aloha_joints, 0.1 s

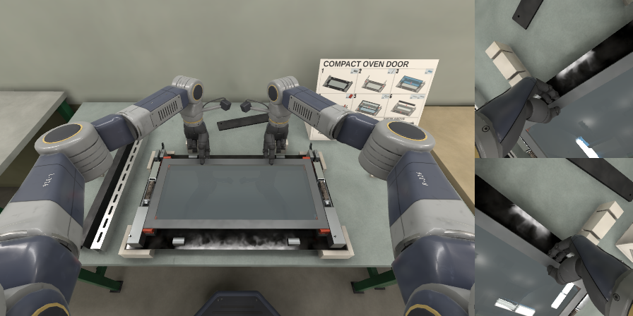R joints 12 78 -88 41 84 -90 29, 545 -113 891, -72 -1 -70, 70 -1 -72, 4, tips 15 38 123, 28 59 126, 6 56 127, -10 43 56, -22 41 51. L joints 13 78 -87 42 84 -90 30, 546 116 894, -72 -2 -70, -70 0 72, 4, tips 15 -40 124, 26 -62 127, 7 -58 128, -10 -43 56, -22 -41 51. Torso joints 599. Base. Head 0 51. Camera 110 0 1454, 62 0 -78, 0 -100 0
[0.232, 1.356, -1.513, 0.735, 1.468, -1.574, 0.520, 0.04, 0.015, -0.040, 0.124, 0.026, -0.062, 0.127, 0.007, -0.058, 0.128, -0.010, -0.043, 0.056, -0.022, -0.041, 0.051, 0.206, 1.363, -1.541, 0.718, 1.474, -1.574, 0.511, 0.05, 0.015, 0.038, 0.123, 0.028, 0.059, 0.126, 0.006, 0.056, 0.127, -0.010, 0.043, 0.056, -0.022, 0.041, 0.051, 0.599, 0.000, 0.000, 0.000, -0.001, 0.895]

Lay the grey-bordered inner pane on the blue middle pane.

[0.244, 1.348, -1.517, 0.759, 1.462, -1.562, 0.528, 0.11, 0.015, -0.036, 0.124, 0.025, -0.064, 0.127, 0.007, -0.062, 0.128, -0.011, -0.043, 0.055, -0.021, -0.041, 0.051, 0.221, 1.359, -1.542, 0.746, 1.469, -1.562, 0.521, 0.11, 0.015, 0.035, 0.123, 0.028, 0.063, 0.125, 0.006, 0.060, 0.126, -0.011, 0.043, 0.056, -0.021, 0.041, 0.051, 0.598, 0.000, 0.000, 0.000, 0.000, 0.895]
